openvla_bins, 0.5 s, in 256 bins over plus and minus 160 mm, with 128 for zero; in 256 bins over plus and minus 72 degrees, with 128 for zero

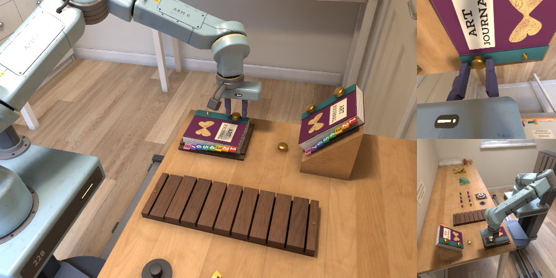R 59 -74 903, 6 74 67, -97 -12 22, 31. Base. Camera 611, -6 -75 -66

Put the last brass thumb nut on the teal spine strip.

152 134 97 121 97 80 148 128 128 128
